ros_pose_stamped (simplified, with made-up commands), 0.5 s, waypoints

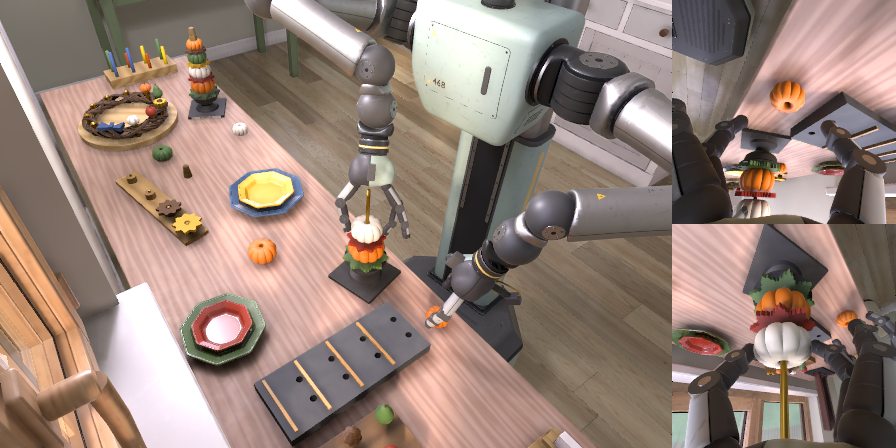R 449 50 153, 37 32 -87, -68 74 -2, 60, tips 0 -40 145, 23 78 145, 0 37 147, -23 78 145. L 423 236 62, 16 -40 -91, 93 38 0, 86, tips 0 53 145, 23 -103 129, 0 -50 147, -23 -102 129. Base. Camera 977 560 839, -48 -55 -68, -75 66 -1
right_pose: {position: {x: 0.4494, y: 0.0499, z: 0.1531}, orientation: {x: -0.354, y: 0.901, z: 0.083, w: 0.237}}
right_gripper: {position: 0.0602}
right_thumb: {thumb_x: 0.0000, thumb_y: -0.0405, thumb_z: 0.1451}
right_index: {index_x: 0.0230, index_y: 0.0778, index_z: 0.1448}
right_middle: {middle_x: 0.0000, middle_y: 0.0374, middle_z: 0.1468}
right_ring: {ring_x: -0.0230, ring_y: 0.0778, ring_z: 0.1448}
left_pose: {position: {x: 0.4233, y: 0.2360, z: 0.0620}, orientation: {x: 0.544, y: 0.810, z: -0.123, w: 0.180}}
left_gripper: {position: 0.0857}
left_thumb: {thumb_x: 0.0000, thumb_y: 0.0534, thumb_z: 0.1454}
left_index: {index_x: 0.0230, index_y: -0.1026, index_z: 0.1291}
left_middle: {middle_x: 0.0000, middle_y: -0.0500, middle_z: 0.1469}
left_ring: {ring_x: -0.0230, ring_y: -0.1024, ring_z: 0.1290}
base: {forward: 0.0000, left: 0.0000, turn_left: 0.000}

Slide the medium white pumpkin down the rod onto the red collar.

right_pose: {position: {x: 0.4494, y: 0.0499, z: 0.1511}, orientation: {x: -0.352, y: 0.902, z: 0.081, w: 0.237}}
right_gripper: {position: 0.0619}
right_thumb: {thumb_x: 0.0000, thumb_y: -0.0416, thumb_z: 0.1451}
right_index: {index_x: 0.0230, index_y: 0.0784, index_z: 0.1446}
right_middle: {middle_x: 0.0000, middle_y: 0.0385, middle_z: 0.1468}
right_ring: {ring_x: -0.0230, ring_y: 0.0784, ring_z: 0.1446}
left_pose: {position: {x: 0.4232, y: 0.2356, z: 0.0621}, orientation: {x: 0.544, y: 0.810, z: -0.123, w: 0.179}}
left_gripper: {position: 0.0862}
left_thumb: {thumb_x: 0.0000, thumb_y: 0.0530, thumb_z: 0.1454}
left_index: {index_x: 0.0230, index_y: -0.1019, index_z: 0.1290}
left_middle: {middle_x: 0.0000, middle_y: -0.0504, middle_z: 0.1468}
left_ring: {ring_x: -0.0230, ring_y: -0.1019, ring_z: 0.1290}
base: {forward: -0.0001, left: -0.0005, turn_left: 0.000}
